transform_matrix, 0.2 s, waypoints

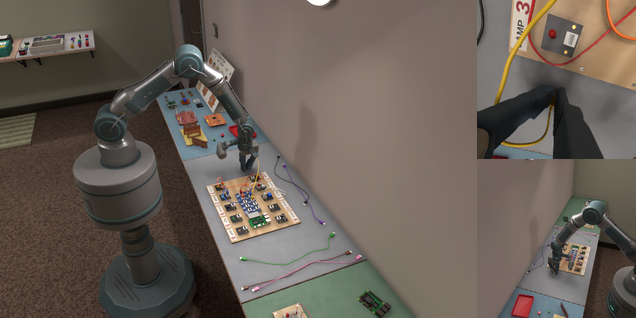R 498 -289 19, 4 11 -99, -92 39 0, 7. Base. Camera -439 -1294 1063, 54 60 -58, 73 -68 -3
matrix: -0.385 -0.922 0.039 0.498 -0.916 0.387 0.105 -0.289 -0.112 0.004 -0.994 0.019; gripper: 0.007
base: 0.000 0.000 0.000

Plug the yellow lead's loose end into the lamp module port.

matrix: -0.386 -0.922 0.041 0.496 -0.916 0.388 0.105 -0.290 -0.112 0.003 -0.994 0.013; gripper: 0.006
